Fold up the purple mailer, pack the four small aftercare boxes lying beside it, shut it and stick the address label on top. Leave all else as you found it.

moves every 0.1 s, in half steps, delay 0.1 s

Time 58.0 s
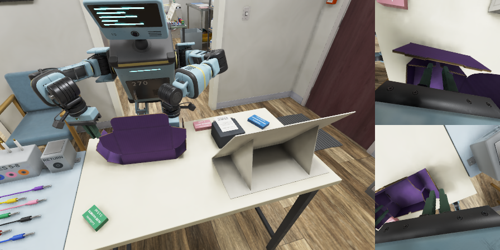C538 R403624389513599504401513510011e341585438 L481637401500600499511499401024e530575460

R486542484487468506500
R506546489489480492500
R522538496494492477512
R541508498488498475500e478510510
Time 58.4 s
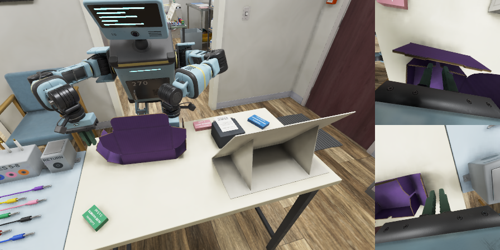C538 R399631386512599497402512487011e337589439 L481637401500600499511499401024e530575460

R556482496477500480516e489496505
R560476496470500488500
R554486497469500495515
R548494495470500496500
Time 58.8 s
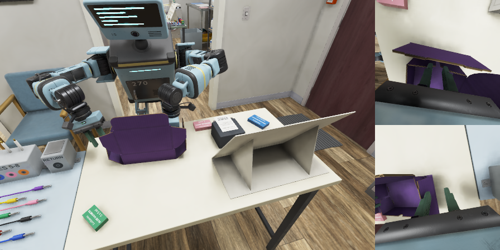C538 R408631386526595485404524483034e334590441 L481637401500600499511499401024e530575460

R544502495471500496500
R527504496481500498500
hold
hold
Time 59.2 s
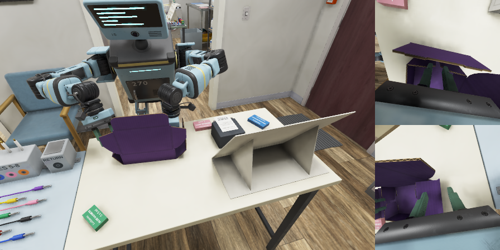C538 R418629386529589464405522478049e335591440 L481637401500600499511499401024e530575460

R500502496
R505504496499500498506
R526512490488500497500
R546520485474498497495
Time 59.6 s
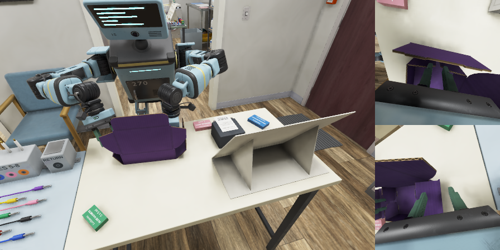C538 R419629385530587462405522477055e335591440 L481637401500600499511499401024e530575460

R551528487470500496500
R545532492468502497487e518518492
R532532494468504502500e516516492
R522532496471506505493
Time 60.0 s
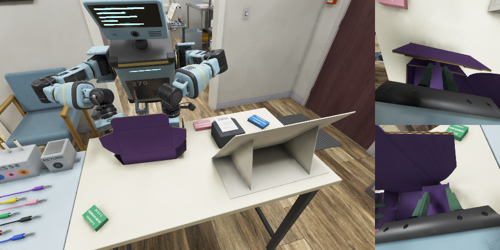C538 R429633383531575442406518473040e338595439 L481637401500600499511499401024e530575460

R514542498481508507500
R507550497494510507495
R499562498504512509500
R493570499509512514496
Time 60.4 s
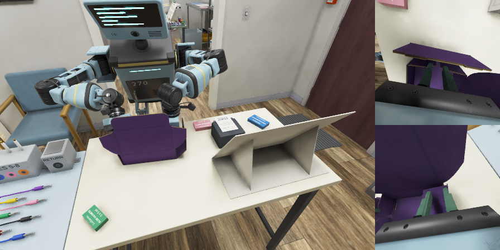C538 R431634383523565427403509477028e342596437 L481637401500600499511499401024e530576460

R489576501513512514500
R487580501515512513482
R483582501516508515500
R482582499517506518491
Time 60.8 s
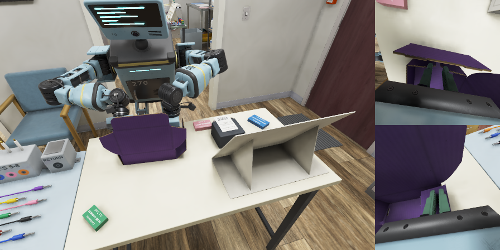C538 R431634383512562423401500484002e347596435 L481637401500600498512498401024e530576460

R481582498519506518500
R481582498519504513506
R481582498
R481584498521504508510
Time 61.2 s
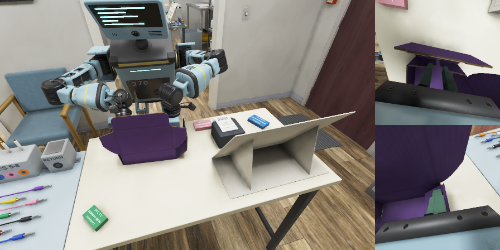C538 R431635383508562422401494485002e350596434 L481637401500600499512499401024e530576460

R479586497519504509500e506518499
R472580493518504509500
R482532489508504507500
R487518495505504511513
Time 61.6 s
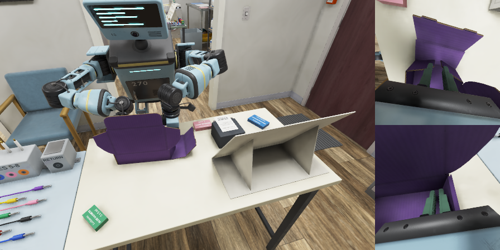C538 R429645383505567426402491485010e351598434 L480637401499600499512499401025e530576460

R485518496502502519500
R480518494500502524500
R482522495501502517500
R487526495503504507507
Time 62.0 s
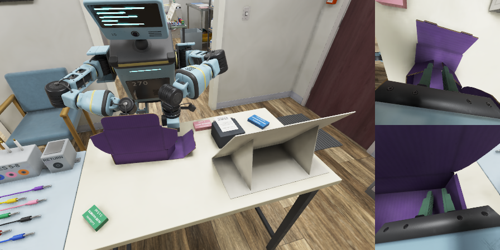C538 R428647383496566425403478486023e354597434 L481638401499600499512499401025e530576460

R489528496
R490532493
R489532494503502501500
R491528495504502498500
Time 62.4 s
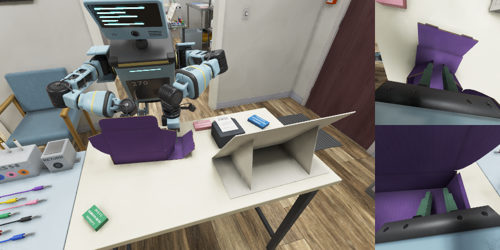C538 R428648383494566425404476486029e355598433 L481638401500600499511499401025e530576460

R494514496504502485500
R498500496504502471500e464506508
R496500495504502476500
R493504494
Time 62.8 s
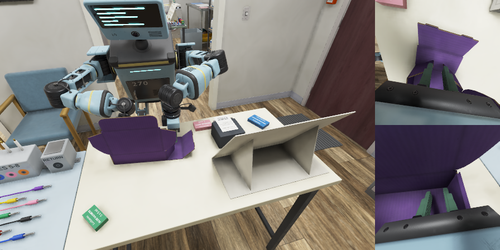C538 R428647384501569427402487486029e353598434 L481638401499600500511500401025e530576460

hold
hold
hold
L496510497501504497497
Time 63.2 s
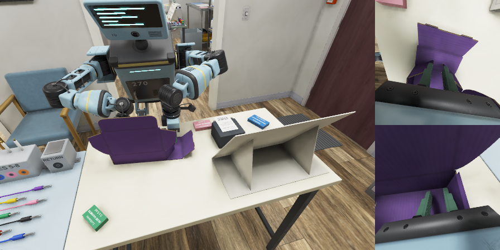C538 R428647384503569428402489486029e351598434 L481638401499600499511500401025e530576460

L489510496501508497500
L484510494502506499496
L479510492500502500493
L478508490500500500500
